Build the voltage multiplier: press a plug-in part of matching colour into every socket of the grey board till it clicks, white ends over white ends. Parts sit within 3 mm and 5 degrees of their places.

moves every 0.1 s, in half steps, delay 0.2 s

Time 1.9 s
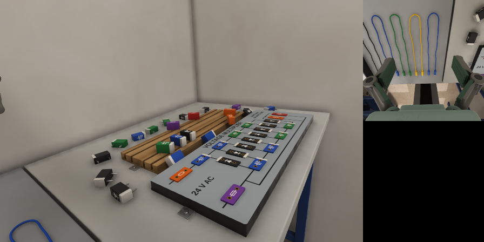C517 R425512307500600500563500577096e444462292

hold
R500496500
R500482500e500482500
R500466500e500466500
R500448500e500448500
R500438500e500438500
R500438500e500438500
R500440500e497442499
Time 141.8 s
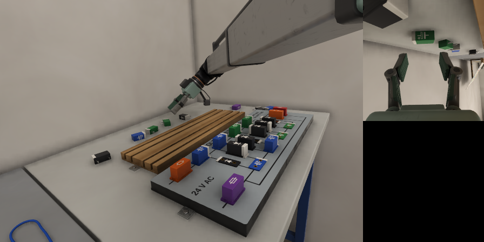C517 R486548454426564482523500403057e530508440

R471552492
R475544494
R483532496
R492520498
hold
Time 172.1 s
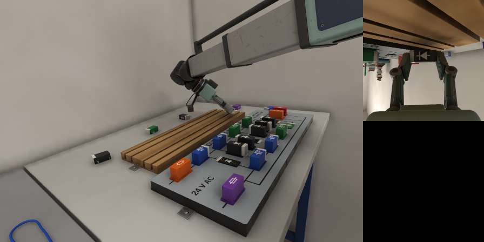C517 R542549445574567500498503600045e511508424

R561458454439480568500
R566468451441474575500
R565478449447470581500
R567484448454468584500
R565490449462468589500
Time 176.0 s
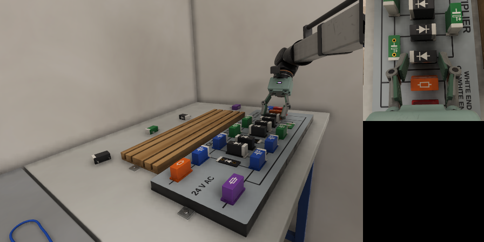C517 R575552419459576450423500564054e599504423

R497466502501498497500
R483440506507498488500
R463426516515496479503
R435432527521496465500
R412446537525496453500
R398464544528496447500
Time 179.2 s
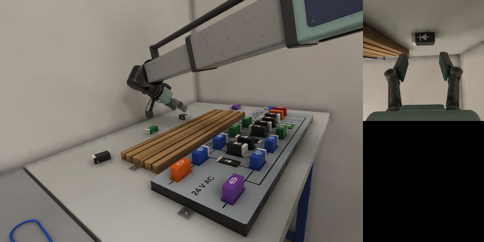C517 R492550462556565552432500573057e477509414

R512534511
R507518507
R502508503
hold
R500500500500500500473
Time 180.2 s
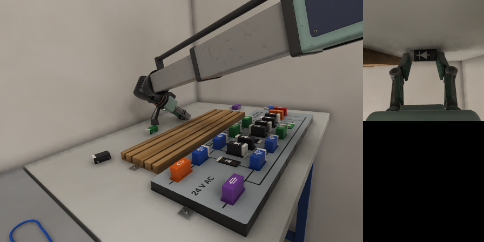C517 R496559465556565552432500573045e479517417

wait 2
R500488500
R502474499
R509454485495500503500
R521440465488502510500
R541438434474504519500
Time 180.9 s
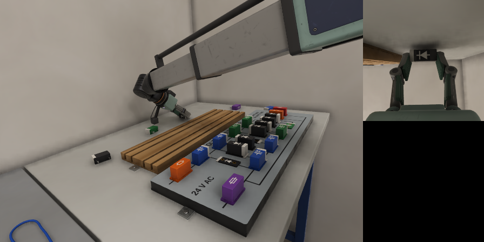C517 R496558465556565552432500573045e479515417

R557442407461504525500
R568452390453504530500
R572460383449502532500
R573468380447500536500
R574472377446498539500
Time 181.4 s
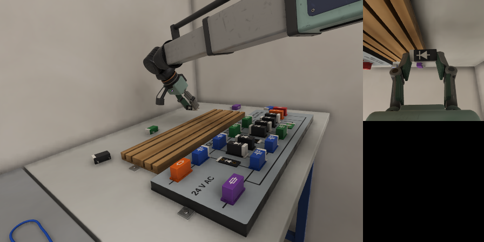C517 R506544448545583532433507574045e493496411

R575476379449496542500
R575480379448496545500
R575484379449494547500
R575488379450494548500
R576494381454494551500
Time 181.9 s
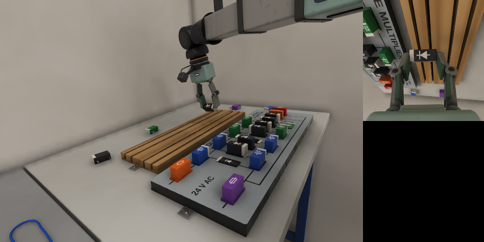C517 R523539421516599497428514568045e523482402

R575498383455496552500
R572504386457498556500
R568512390459502555500
R558530409464504547500
R544544432470504535500
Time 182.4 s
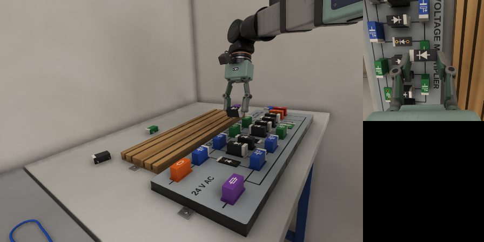C517 R539538395478591464422505562045e556483393

R526548459480502520500
R513542483
R504526495
R500514500
hold
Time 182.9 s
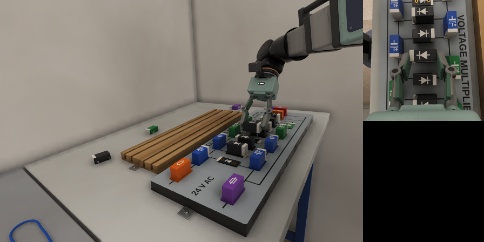C517 R546547383459576450422500563045e574497388

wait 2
R499500498
R497502499
R497508499
R497514499
R499520498502500499500
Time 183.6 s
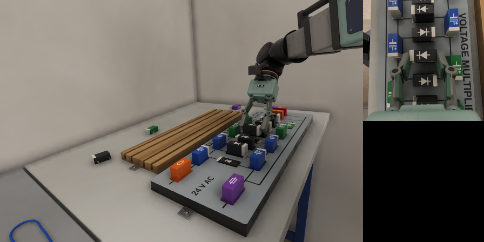C517 R546548383460577450422500563045e574499388

R499524498
R497530495503500498500
R496534493503500498500
R494528494
R495520496
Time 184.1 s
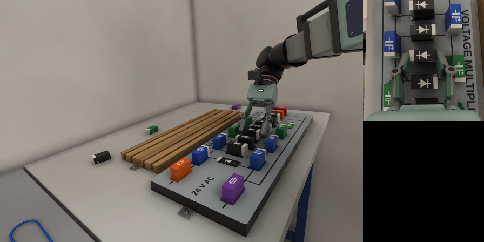C517 R546551383460577451422500563045e574501388

R499508498500500500500
R500498500498500501500
R501496502
hold
hold
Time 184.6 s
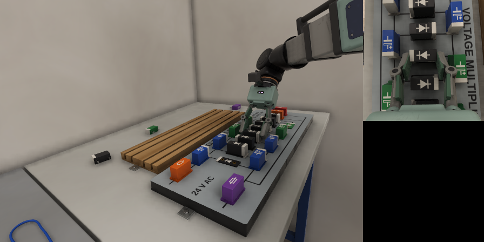C517 R546553383459577451423500563045e574502388

hold
R500496500500500500510
R500496500500500500509
hold
hold
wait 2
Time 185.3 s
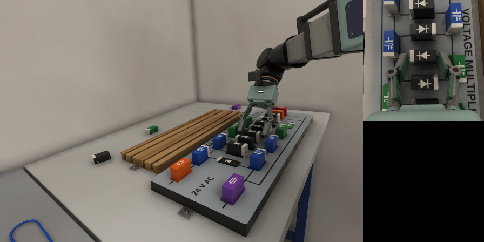C517 R546552383459577451423500563054e574502387

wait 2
R500486500
R498466501
R488438508505504497500
R474416514510508489503
R446412530512518478500
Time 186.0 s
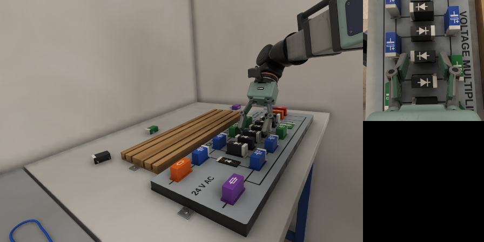C517 R546548383459577451423500563054e574500388

R419422547511530469500
R397440561510540463500
R387456568508548460500
R381468571506554461500
R380478572507558462500
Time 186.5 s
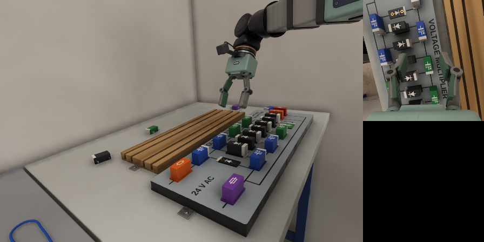C517 R531532392468588464437509577057e560482388

R380486572507562467500
R378494573508566469500
R378500573510568470500
R378506573510570475500
R378514573511572476500
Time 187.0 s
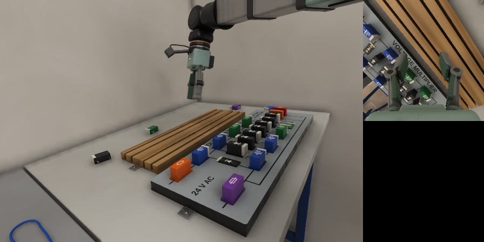C517 R504528408482596481482516597057e530473397

R380522572513572480500
R383536570513570483500
R388548566513568483500
R406562557509558485500
R426570545507546488500
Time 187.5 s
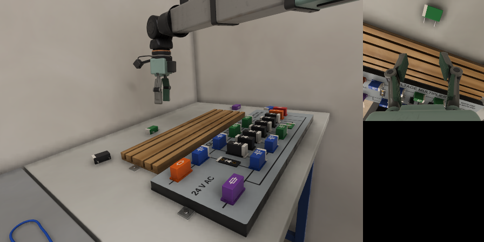C517 R478533424493600496536506593057e500475406

R458564527503528493500
R480548513
R495528503499504498500
hold
hold
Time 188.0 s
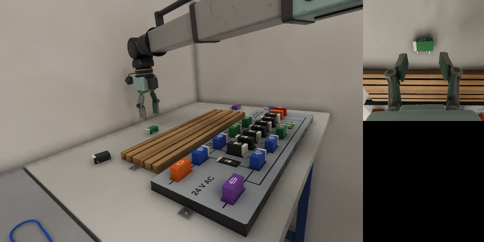C517 R465545432500600501559500580057e482486412

hold
R500518500500498500500
R500538500
R500558500
R500566500
R500558500
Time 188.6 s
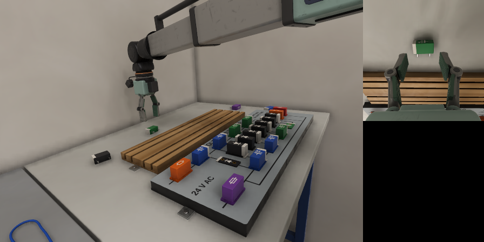C517 R465548432500600500559500581057e481490413

R500542500
R500524500
hold
hold
hold
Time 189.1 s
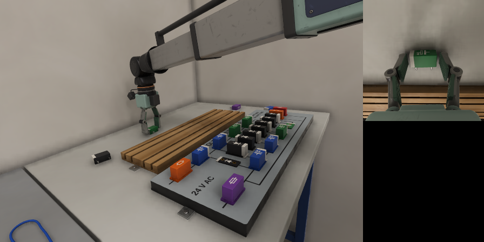C517 R465560432500600500559500581057e481499413

R500500500500500500473
hold
hold
hold
hold
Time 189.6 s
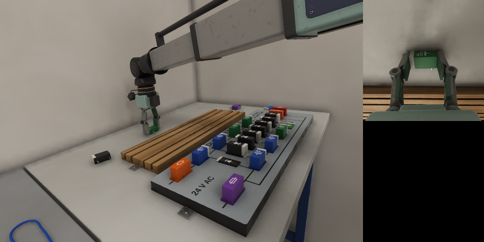C517 R465560432500600500559500581045e481500413

hold
R500490500
R502476499
R514454496501510502500
R529438493502526503500
R559434488503552505500
R584442482503574505500
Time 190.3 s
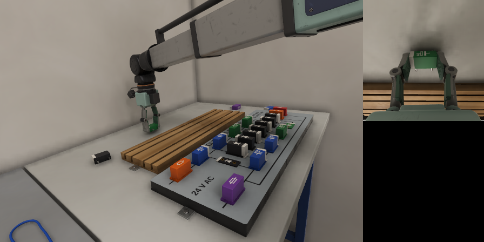C517 R466557432500600501560500580045e482497412

R602454478502590503500
R608464476500596504500
R611474477499600503500
R611480477499600503500
R611486477497602502500
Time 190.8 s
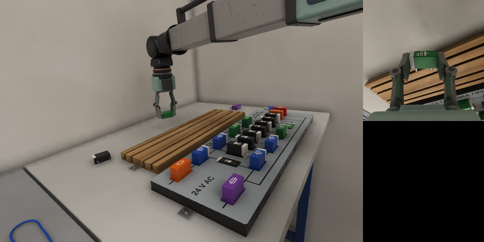C517 R481545428497600503590501544045e500486406

R611494477497602502500
R611502477497602502500
R608512476496600500500
R591532480493586497500
R569550485492566495500
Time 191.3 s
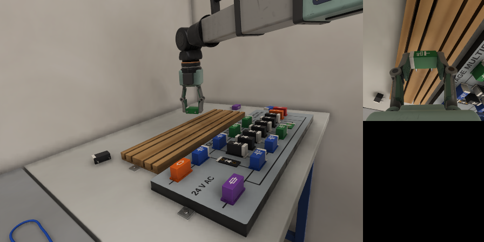C517 R506542423497600503595504469045e523484399

R541554493495540496500
R518544498
R506526498
hold
hold
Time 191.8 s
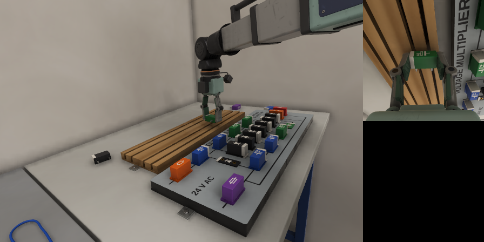C517 R522551420500600500566500425045e534491398

R500500500
hold
R500502500
R500506500
R497512499
R497512499
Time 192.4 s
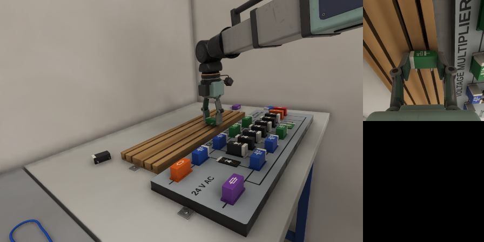C517 R522553420500600500565500424045e534492398

R499510498
hold
R500502500499500498510
R500500500499500498509
hold
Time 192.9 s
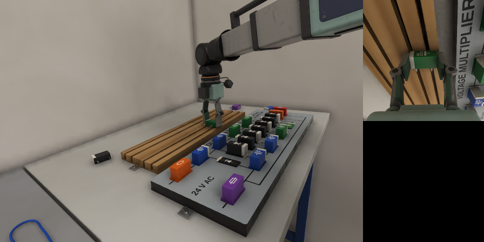C517 R522555419500600500565500424045e534494397

hold
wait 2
R501498502493502507500
R502494503485504514503
R506490506471506525500
R506488506462506536500
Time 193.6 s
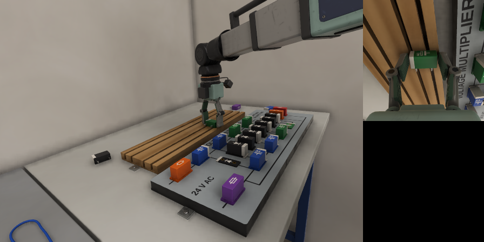C517 R522555419500600499565499424054e534494398

R507488507455504545500
R507488507453504549500
R509490506455502552500
R510490508458500553500
R509492506461498554500
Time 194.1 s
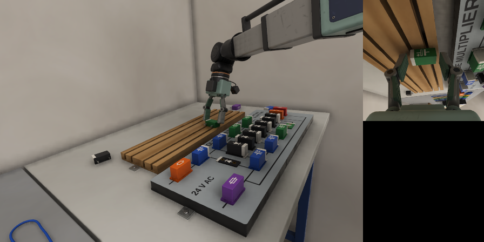C517 R523552421473592472563495423057e547496413

R507494507464498551500
R503496505473498543500
R502498503482498531500
R500498500489500516500
R500500500495500508500
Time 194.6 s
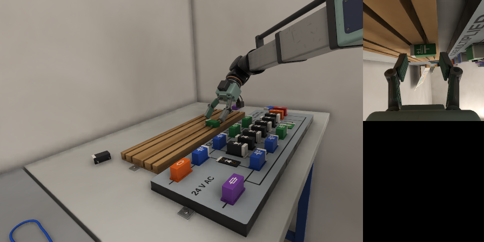C517 R525551422444567450565497424057e563509427

hold
hold
hold
R499504498
R498510497502500499500
R496516493
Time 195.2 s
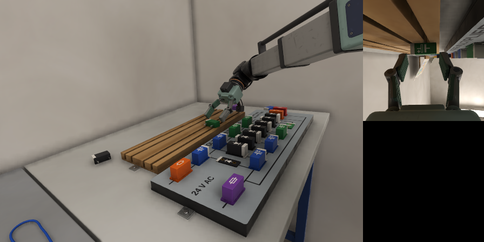C517 R525551422438557446565500424057e565512429

R495518492
R494514494
hold
hold
hold
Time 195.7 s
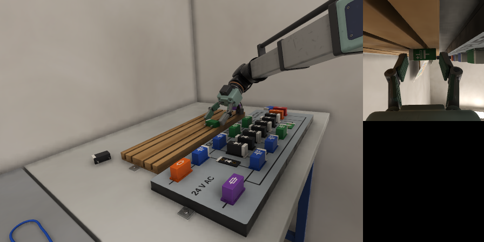C517 R524554421438557446565500424057e565514428

R500500500500500500473
hold
hold
hold
hold
hold
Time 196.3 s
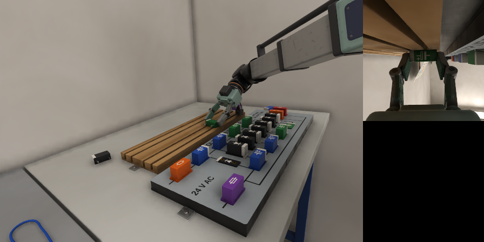C517 R524554421438557447565500424045e564515428

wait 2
R500492500
R502480499501502497500
R510460496502504492500
R522442493502506480500
R551436484497516454500
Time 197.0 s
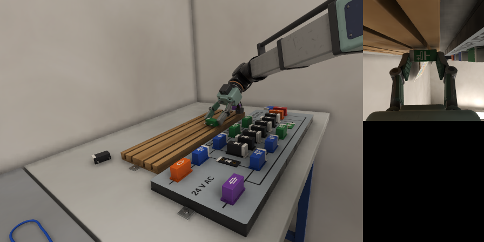C517 R524552421438558447565500424045e564513428

R580438477492530427500
R603450468491542408500
R612462467493550400500
R613474466496558396500
R614480467500562396500
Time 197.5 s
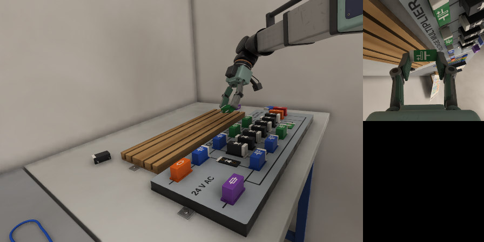C517 R539539416461580454542471414045e566493420

R614488467507564396500
R614496467513566397500
R613508469517566397500
R608520469519562403500
R587542476517548418500
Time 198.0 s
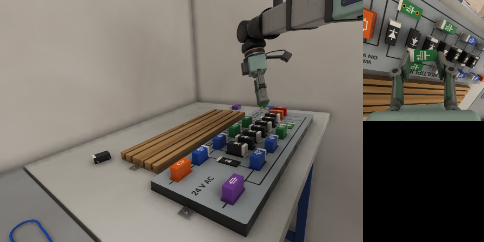C517 R564536409510593464471468410045e565482406

R562558482509534440500
R534556490504518465500
R515542498501508483500
R504524500
hold
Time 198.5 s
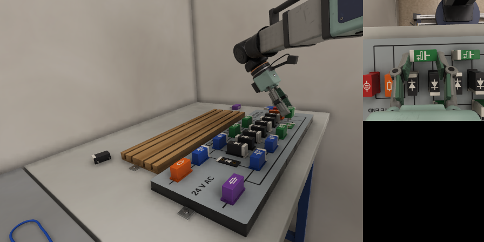C517 R579545405544582463437499423045e561494402

hold
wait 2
R500502500
R500506500499498503500
R500510500
R500516500
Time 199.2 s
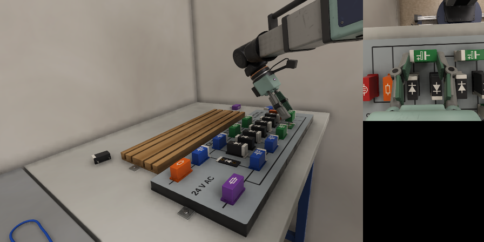C517 R580548405545582463436500423045e561497402

R500520500501500502500
R502526499
R504530495502500503500
R506532494
R506530494
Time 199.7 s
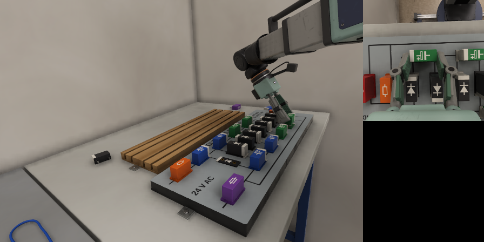C517 R580551405544582464437500422045e561499402

R506522494
R503510498500500500500
R500500500499500498500
R500498500
hold
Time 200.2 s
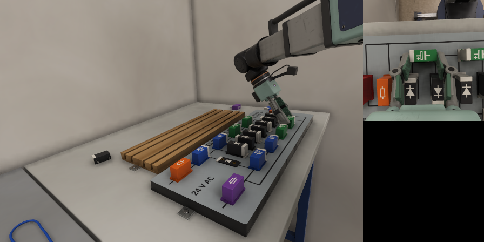C517 R580552405544583464437500423045e561500402

hold
R500498500499500498510
R500498500499500498509
hold
hold
hold
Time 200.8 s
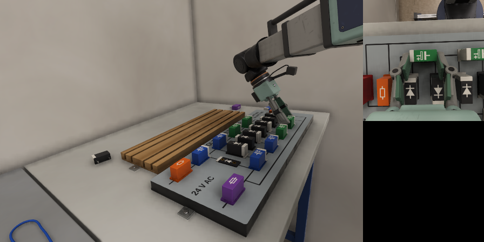C517 R580552405544582464437500423045e561500402

R500500500
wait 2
R500486500
R500468500501500502500
R500444500508500505500
R502428499515500505500
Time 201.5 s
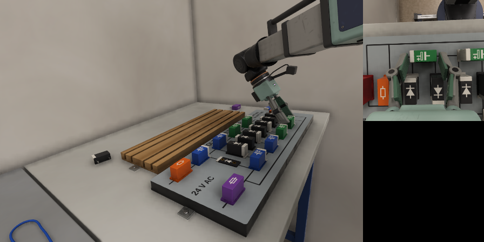C517 R580552405544582464437500423054e561500402

R501434497517500504500
R501450497514500503500
R500474500
hold
hold
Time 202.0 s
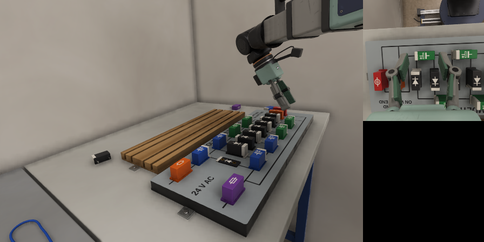C517 R580539404542586470437504423054e563487397

hold
hold
B500491500
B500476500
B500464500
B500463500
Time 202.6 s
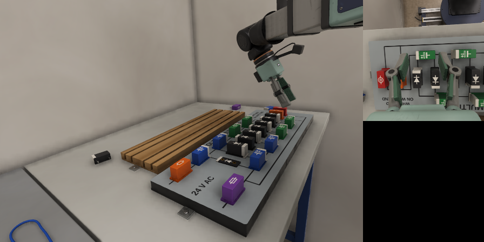C517 R580537405542587472437506423054e564486397

B500473500
hold
R498498497
hold
hold
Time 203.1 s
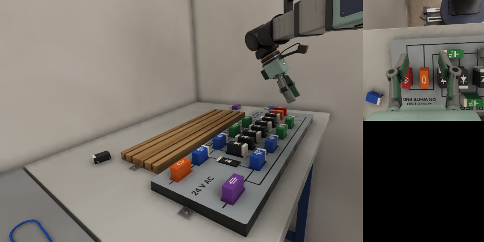C517 R590538418541587472437505423054e573486409

hold
hold
R494488499501496502500
R483476496502490503500
R451468486499472510500
